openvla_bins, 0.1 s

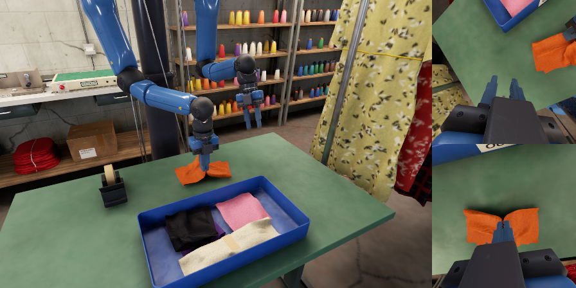R -42 82 868, 1 87 49, -91 21 -36, 3. L 143 -73 903, 16 97 16, -92 9 39, 30. Base. Camera 548, -1 -87 -49

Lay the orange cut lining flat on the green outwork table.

127 120 125 127 129 126 10 128 128 128 128 128 128 81 128 128 128
